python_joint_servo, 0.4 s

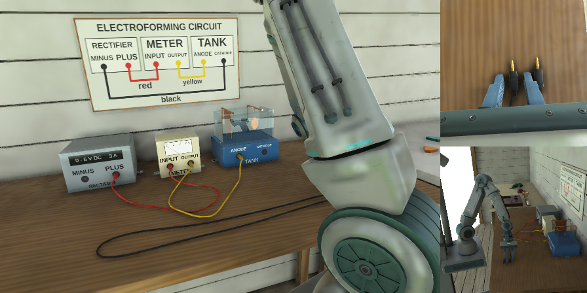R joints -17 24 -57 138 -15 19 80, 312 -279 15, -10 -44 -89, -98 22 0, 30. Torso joints 456. Base. Camera -65 273 347, 84 -45 -31, -48 -87 -5
arm.servo_j([-0.292, 0.415, -0.995, 2.400, -0.258, 0.324, 1.403])
arm.gripper.move(0.030)
torso.move(0.456)
base.move(0.000, 0.000, 0.000)

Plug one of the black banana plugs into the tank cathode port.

arm.servo_j([-0.292, 0.417, -0.994, 2.401, -0.257, 0.322, 1.403])
arm.gripper.move(0.000)
